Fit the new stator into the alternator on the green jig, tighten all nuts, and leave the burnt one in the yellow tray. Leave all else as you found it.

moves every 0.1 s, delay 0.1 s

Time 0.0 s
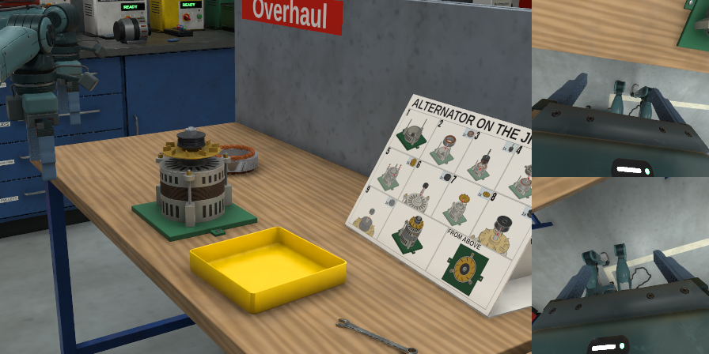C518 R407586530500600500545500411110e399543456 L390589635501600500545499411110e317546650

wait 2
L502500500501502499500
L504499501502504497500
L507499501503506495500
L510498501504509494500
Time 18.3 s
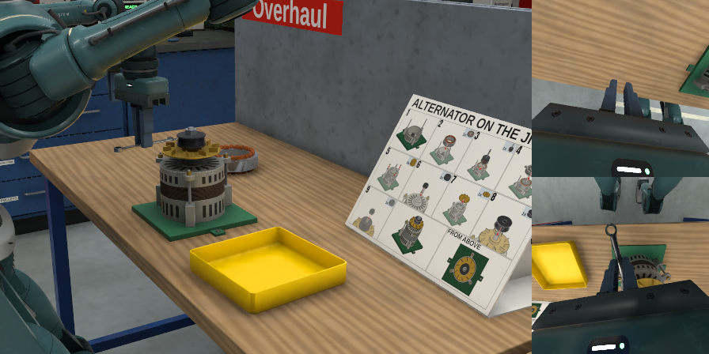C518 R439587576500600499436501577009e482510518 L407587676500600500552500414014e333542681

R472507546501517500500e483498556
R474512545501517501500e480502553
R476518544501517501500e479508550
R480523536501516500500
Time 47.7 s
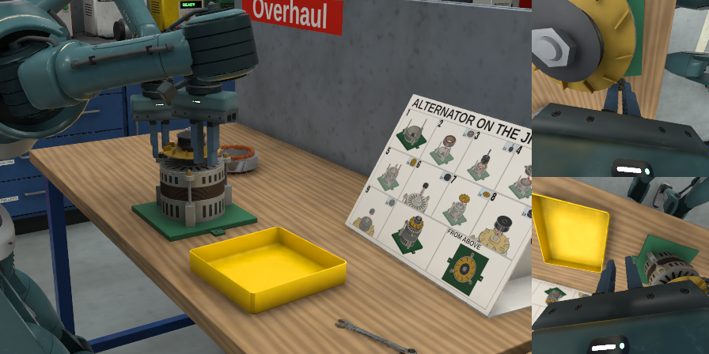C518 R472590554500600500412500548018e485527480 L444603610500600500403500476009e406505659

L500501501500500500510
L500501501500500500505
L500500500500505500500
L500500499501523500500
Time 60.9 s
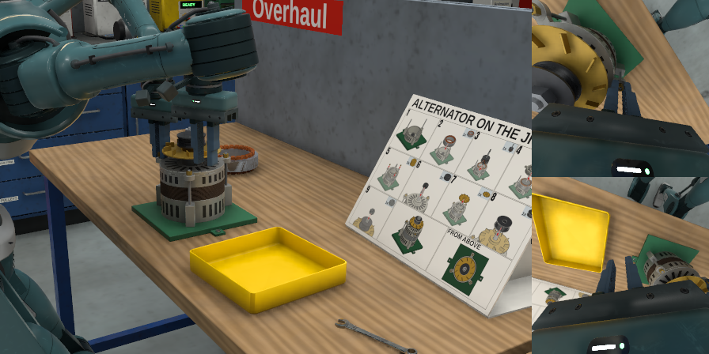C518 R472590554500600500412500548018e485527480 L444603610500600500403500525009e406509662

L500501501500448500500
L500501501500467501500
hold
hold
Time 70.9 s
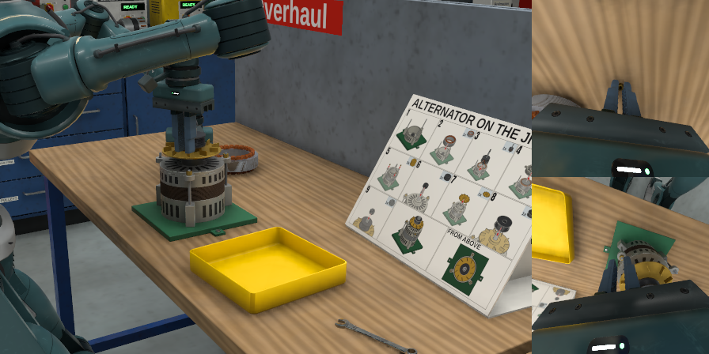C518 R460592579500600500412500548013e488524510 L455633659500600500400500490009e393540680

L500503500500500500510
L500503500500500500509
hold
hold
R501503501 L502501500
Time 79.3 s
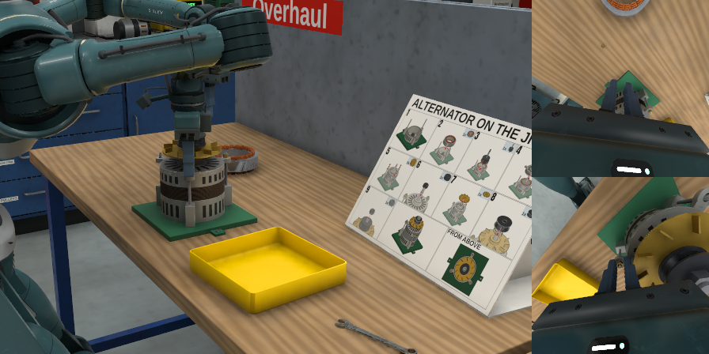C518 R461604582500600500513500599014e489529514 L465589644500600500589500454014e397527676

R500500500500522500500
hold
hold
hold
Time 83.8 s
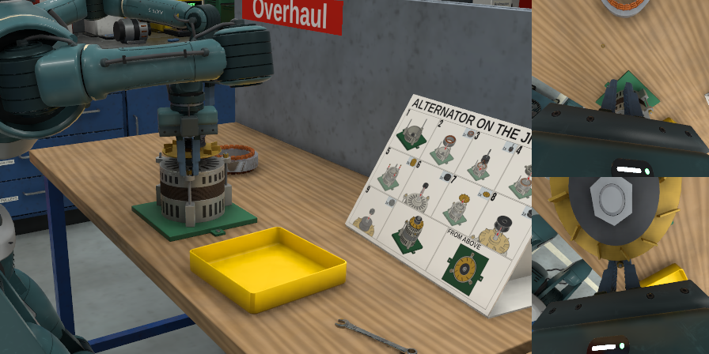C518 R461604582500600500599500515014e490535513 L465589644500600500589500454014e397527676

R500500500500553500500e499496502
R500500500500554500500
R501500501500555500500
R501500500500555500500
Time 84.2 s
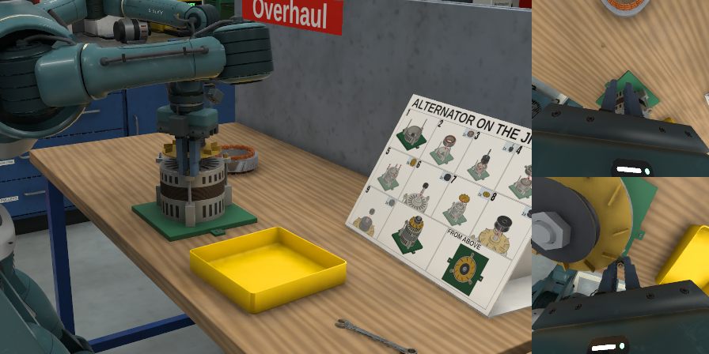C518 R461604582500600500582500443014e490534513 L465589644500600500589500454014e397527676

R500500500500555500500
R500500500500555500500e499497502
R500500500500556500500
R500500500500555500500
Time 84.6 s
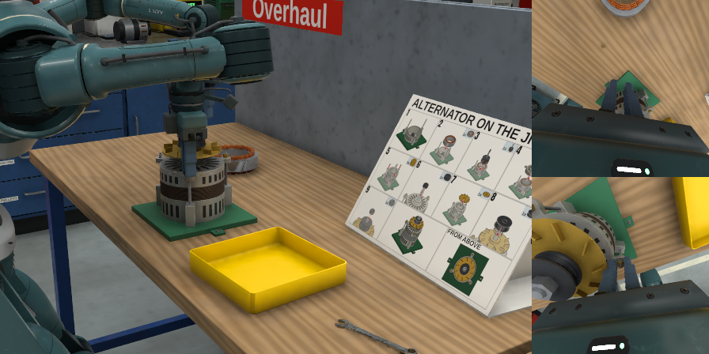C518 R462604582500600500516500401014e490534513 L465589644500600500589500454014e397527676

R500500500500555500500
R500500500500555500500e499497502
R500500500500555500500
R500500500500555500500
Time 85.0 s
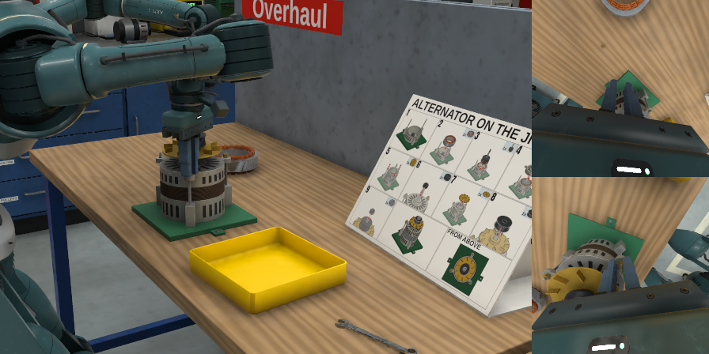C518 R462604582500600500439500421014e490533513 L465589644500600500589500454014e397527676

R500500500500555500500
R500500500500555500500e499495501
R500500500500555500500
R500500500500554499500
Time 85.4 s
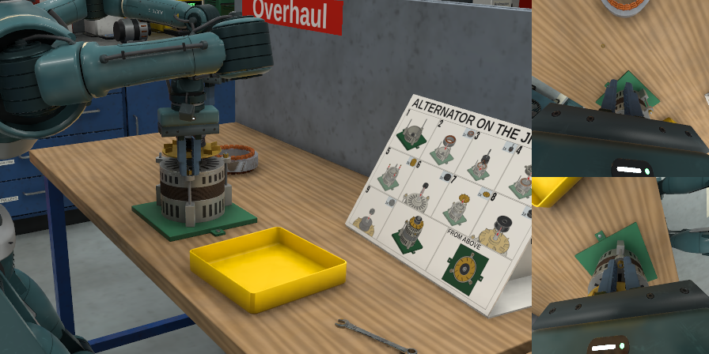C518 R462604582500600500401500489014e490532513 L465589644500600500589500454014e397527676

R500500500500555499500
R500500500500555500500
R500500500500555500500e499496501
R500500500500555500500
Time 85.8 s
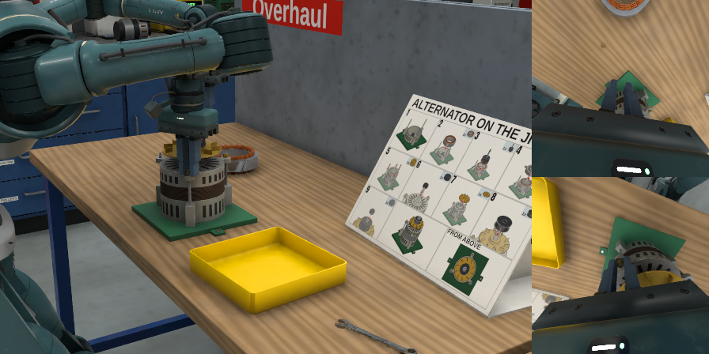C518 R462604582500600500423500564014e490531514 L465589644500600500589500454014e397527676

R500500500500555500500
R500500500500555500500
R500500500500555500500e499495502
R500500500500551500500
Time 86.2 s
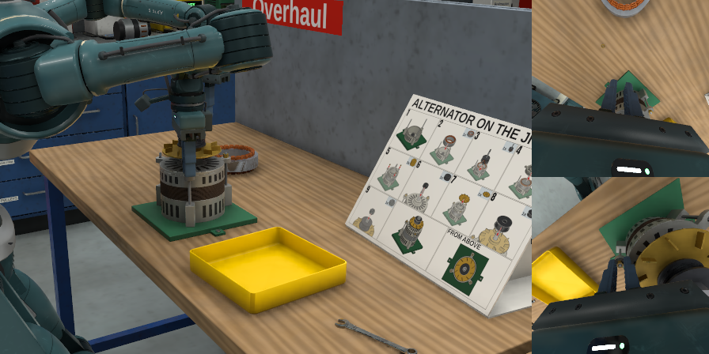C518 R462604582500600500493500600014e489529514 L465589644500600500589500454014e397527676

R500500500500533500500
hold
hold
hold
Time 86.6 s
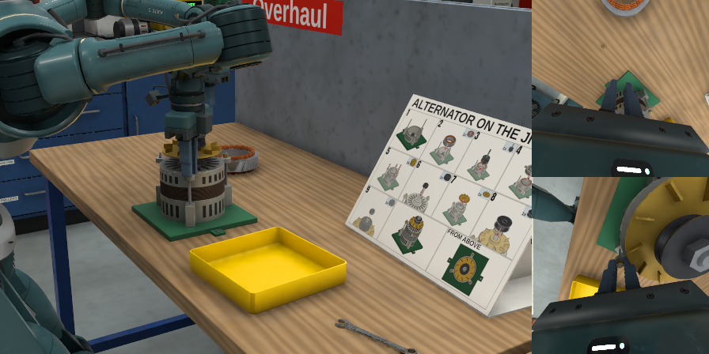C518 R462604582500600500531500595014e489529514 L465589644500600500589500454014e397527676

R500500500500500500486
hold
hold
hold
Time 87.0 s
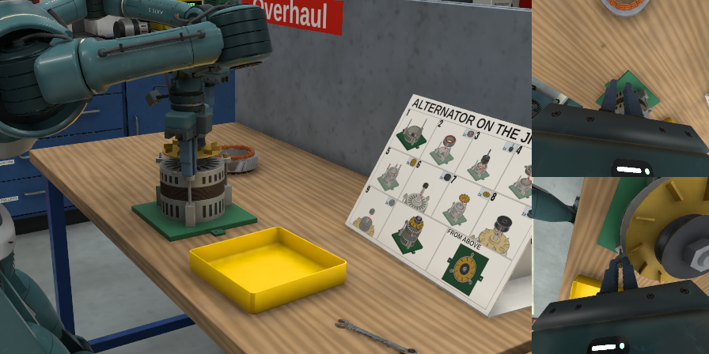C518 R462604582500600500531500595009e489529514 L465589644500600500589500454014e397527676

R500500500500488500500
R500500500500466500500
R500500500500451500500
R500500500500446500500e500502500
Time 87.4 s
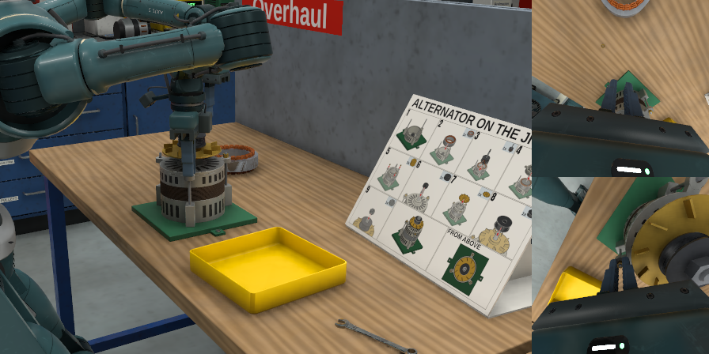C518 R462604582500600500490500600009e490530514 L465589644500600500589500454014e397527676

R500500500500445500500
R500500500500445500500
R500500500500445500500
R500500500500445500500e500502501
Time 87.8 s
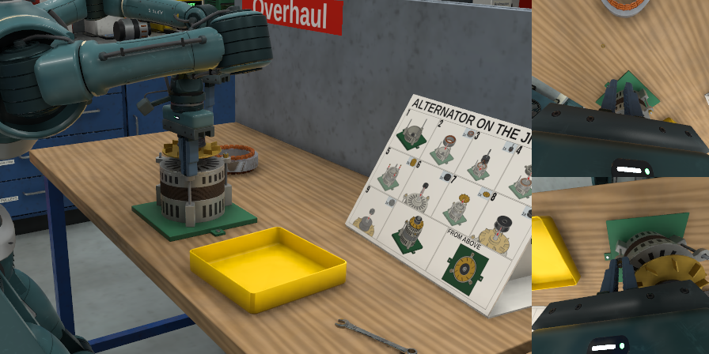C518 R461604582500600500422500562009e490531514 L465589644500600500589500454014e397527676

R500501500500445500500
R500501500500445500500
R500501500500445500500
R500501500500445500500e500501500
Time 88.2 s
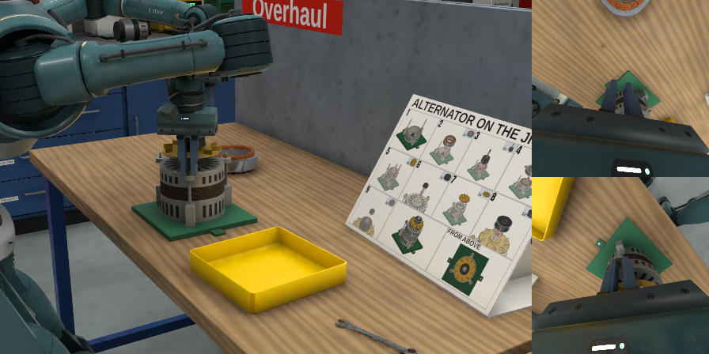C518 R461604582500600500401500487009e490532513 L465589644500600500589500454014e397527676

R500501500500445500500
R500501500500445500500
R501501500500445500500
R501501500500445500500e500501500
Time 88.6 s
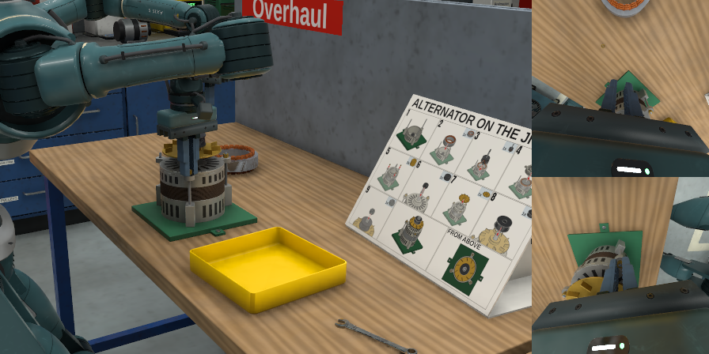C518 R461604582500600500441500419009e490533513 L465589644500600500589500454014e397527676

R501501500500445500500
R501501500500445500500
R501501500500445500500
R501501500500445500500
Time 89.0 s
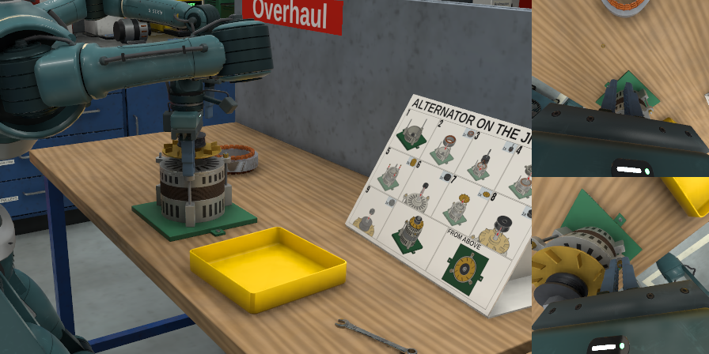C518 R461604582500600500517500402009e490534513 L465589644500600500589500454014e397527676

R501501500500445500500e500500500
R501501500500445500500
R501501500500445500500
R501501501500445500500
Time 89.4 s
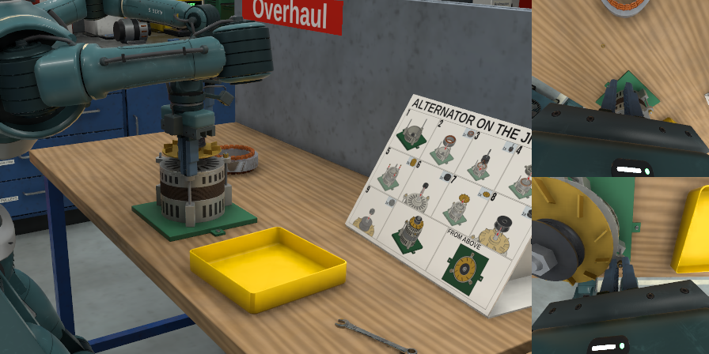C518 R461604582500600500583500444009e490535513 L465589644500600500589500454014e397527676

R501501501500445500500e500500501
R501501501500445500500
R500501501500457500500
R500501501500478500500
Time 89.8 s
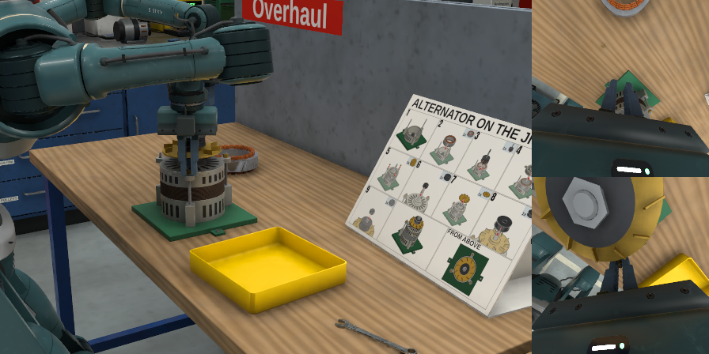C518 R461604582500600500599500515009e490535513 L465589644500600500589500454014e397527676

hold
hold
R500501501500501500510
R500501501500501500505
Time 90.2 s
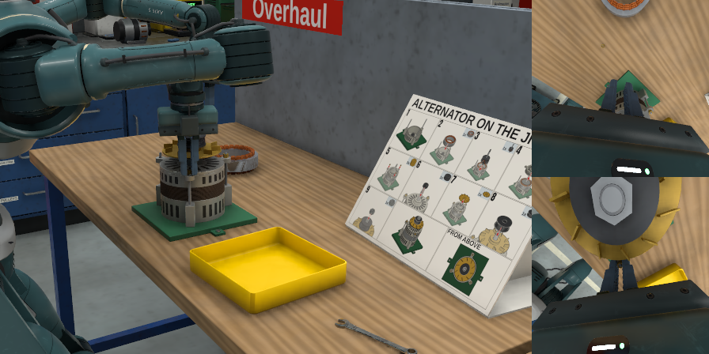C518 R461604582500600500598500521009e490535513 L465589644500600500589500454014e397527676

hold
hold
R500500500500504500500
R500500500500522500500
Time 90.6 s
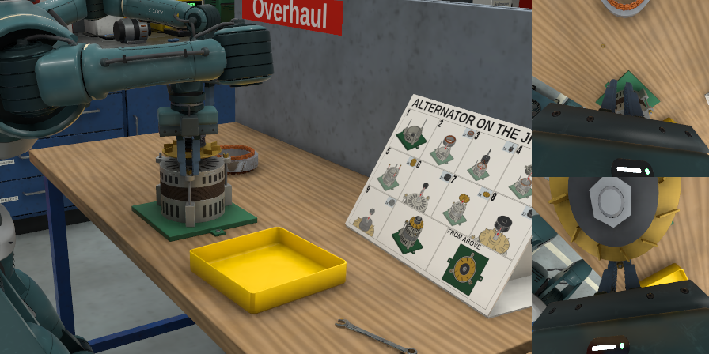C518 R461604582500600500598500518014e490535513 L465589644500600500589500454014e397527676

R500500500500542500500
R500500500500553500500e500497499
R500500500500555500500
R500500500500555500500
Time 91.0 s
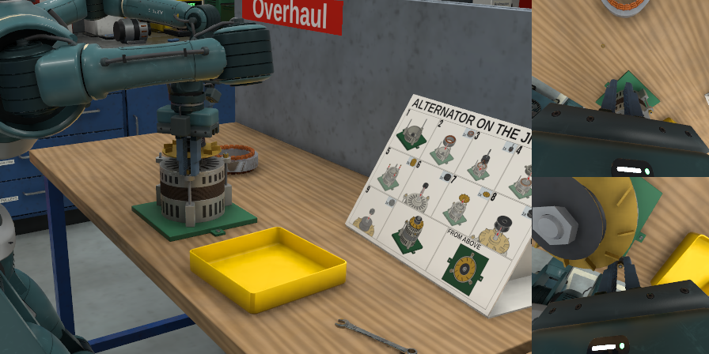C518 R461604582500600500587500451014e490535513 L465589644500600500589500454014e397527676

R500500500500555500500
R500500500500555500500e500496499
R500500500500555500500
R500500500500555500500
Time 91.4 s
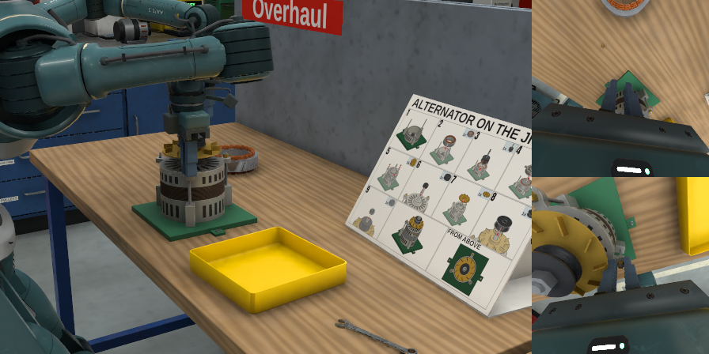C518 R462604582500600500525500403014e490534513 L465589644500600500589500454014e397527676

R500500500500555500500
R500500500500555500500
R500500500500555500500e499496501
R500500500500555500500
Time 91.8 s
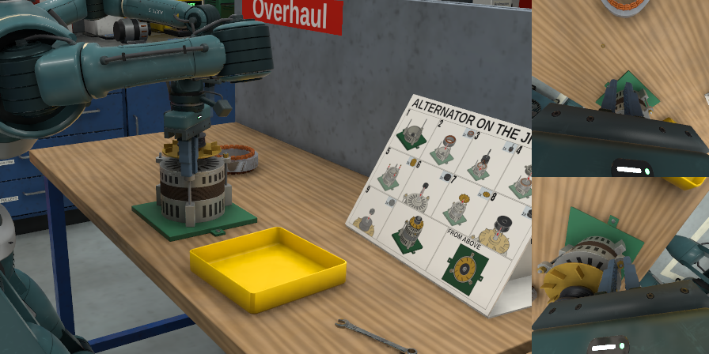C518 R462604582500600500448500415014e490533513 L465589644500600500589500454014e397527676

R500500500500555500500
R500500500499555500500
R500500500499555500500
R500500500500555499500e499495502
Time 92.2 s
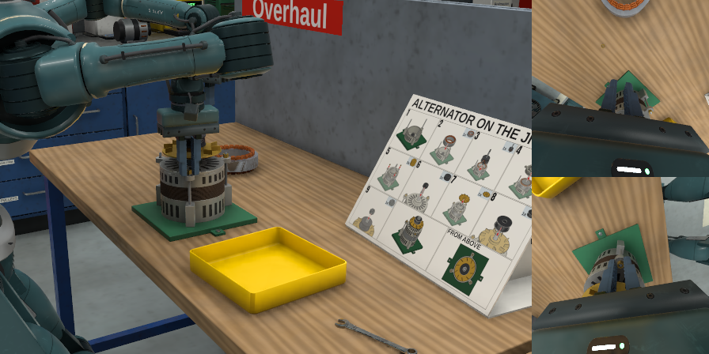C518 R461604582500600500402499479014e490533514 L465589644500600500589500454014e397527676

R500500499500555499500
R500500499500555500500
R500501500500556500500
R500500501500556500500e499496502
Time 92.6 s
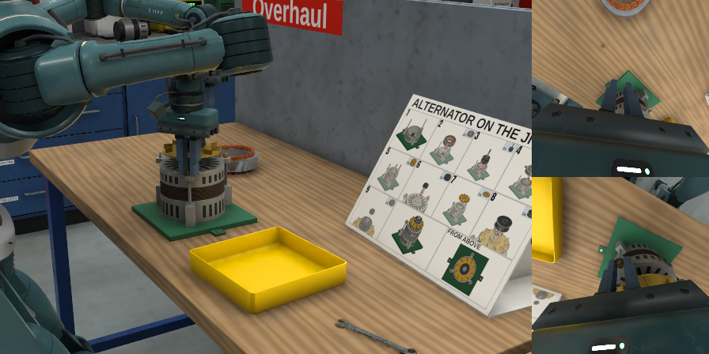C518 R461604582500600500417500556014e490531514 L465589644500600500589500454014e397527676

R500500501500555500500
R501500500500555500500
R500500499500555500500
R500500500500555500500
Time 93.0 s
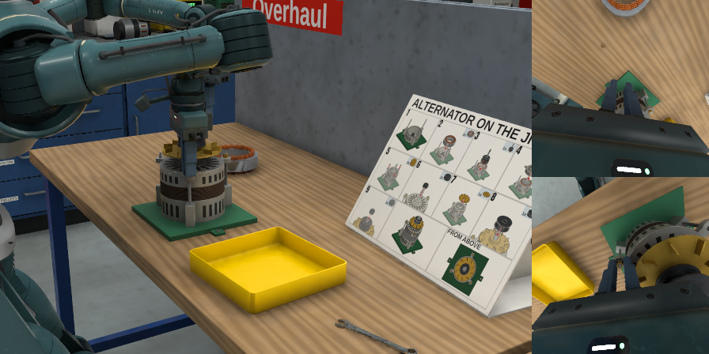C518 R461604582500600500483500599014e490530514 L465589644500600500589500454014e397527676

R500500500500551500500e498494503
R500500500499533500500
hold
R500500500500502500500
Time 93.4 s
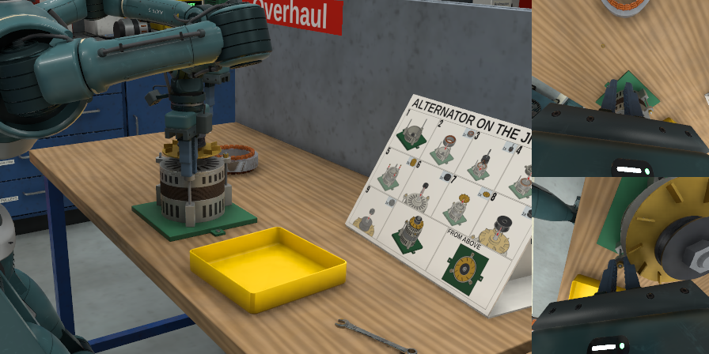C518 R461604582500600500532501595014e489528514 L465589644500600500589500454014e397527676

hold
hold
R500500500500499500486
hold
hold
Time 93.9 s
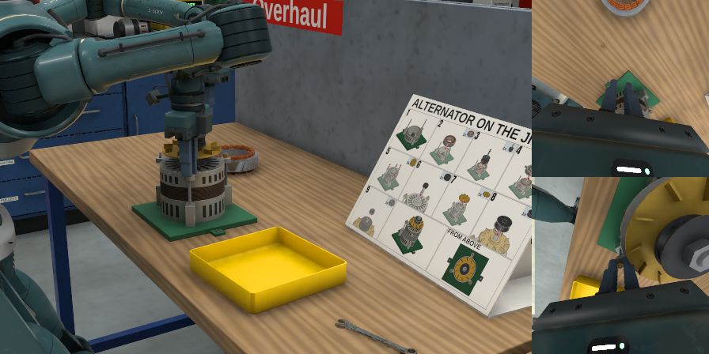C518 R461604582500600500531500595009e489528514 L465589644500600500589500454014e397527676

hold
R500500500500497500500
R500500500500478500500
R500500500500457500500
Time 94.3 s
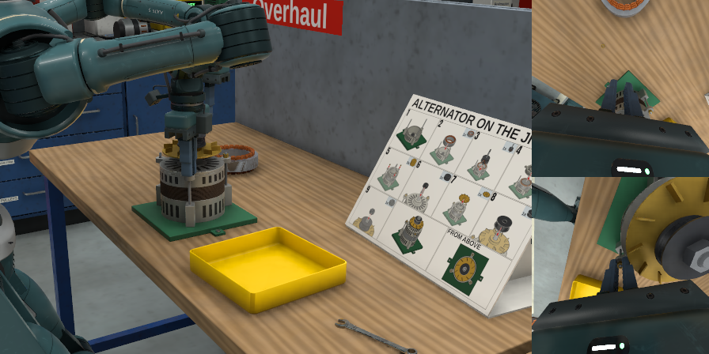C518 R461604582500600500526500596009e489529514 L465589644500600500589500454014e397527676

R500500500500447500500
R500500500500446500500
R500500500500445500500e501502498
R500500500500445500500
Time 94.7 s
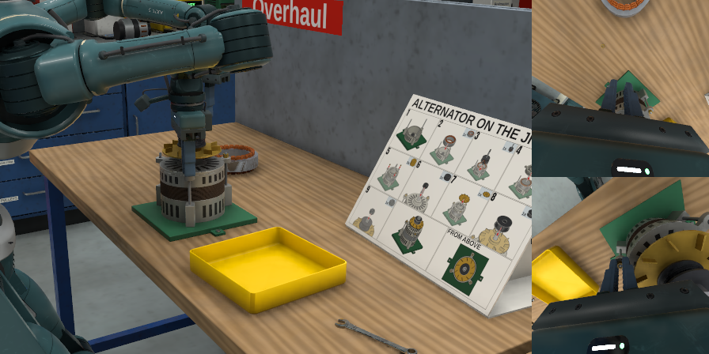C518 R461604582500600500453500588009e490530514 L465589644500600500589500454014e397527676

R500501500500445500500
R500501500500445501500
R500501500500445501500e500501500
R500501500500445500500
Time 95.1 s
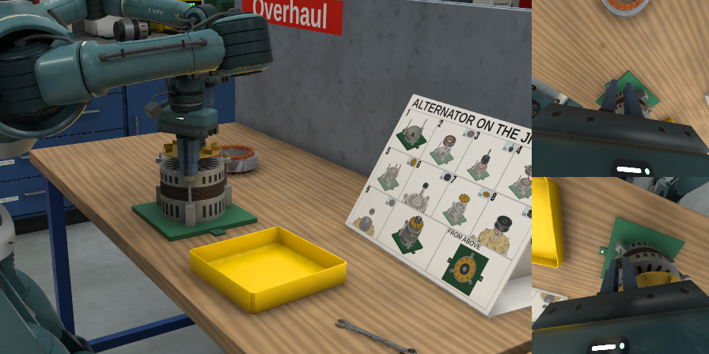C518 R461604582500600500404500527009e490532514 L465589644500600500589500454014e397527676

R500501500500445500500
R500501500500445501500
R500501500500445501500
R500501500500445500500e500501500
